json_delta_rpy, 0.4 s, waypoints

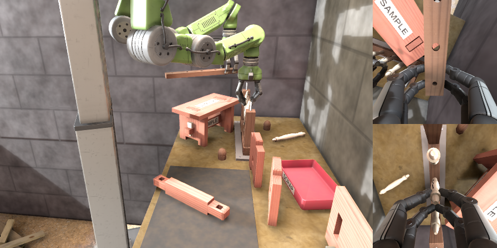R 480 34 167, 0 0 -100, -92 38 0, 10, tips 18 -11 146, 18 14 146, -18 6 146, -18 -5 146. L 468 231 257, 0 0 -100, 4 100 0, 31, tips 18 23 145, 18 -23 146, -18 -23 146, -18 23 146. Base. Camera -31 -977 534, 22 90 -39, 97 -25 -2

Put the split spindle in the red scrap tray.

{"right": {"position": {"x": 0.1, "y": 0.2, "z": 1.9}, "grip": 0.00, "thumb": {"thumb_x": 0.1, "thumb_y": 37.3, "thumb_z": -27.5}, "index": {"index_x": 0.0, "index_y": -49.4, "index_z": -41.6}, "middle": {"middle_x": 0.0, "middle_y": -50.4, "middle_z": -48.8}, "ring": {"ring_x": 0.0, "ring_y": 50.9, "ring_z": -50.3}}, "left": {"position": {"x": -0.2, "y": 0.1, "z": 0.2}, "rotation": {"roll": 0.0, "pitch": 0.3, "yaw": 0.0}, "grip": 0.13, "thumb": {"thumb_x": 0.1, "thumb_y": -38.7, "thumb_z": -22.7}, "index": {"index_x": 0.0, "index_y": 52.0, "index_z": -36.7}, "middle": {"middle_x": 0.0, "middle_y": 52.0, "middle_z": -37.6}, "ring": {"ring_x": 0.0, "ring_y": -52.7, "ring_z": -37.7}}}
